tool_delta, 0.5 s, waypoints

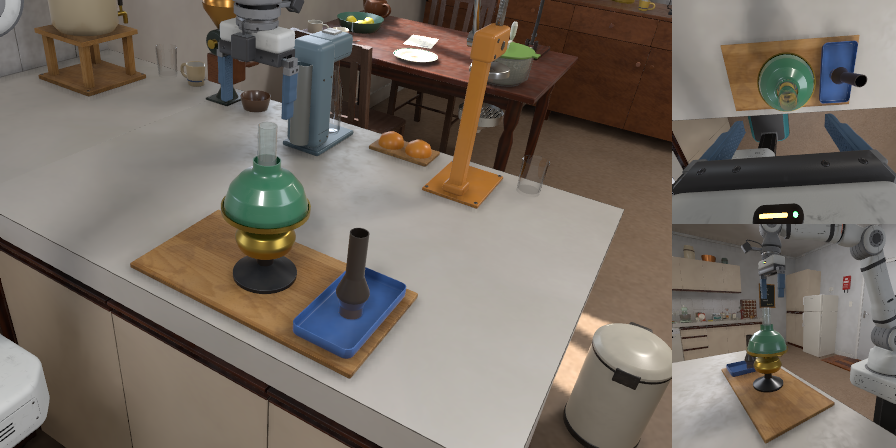R -101 366 936, 0 100 -1, 86 0 -50, 110. Base. Camera 734, 4 53 85, 100 -8 0

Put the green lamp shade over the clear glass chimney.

R415461493500500500500
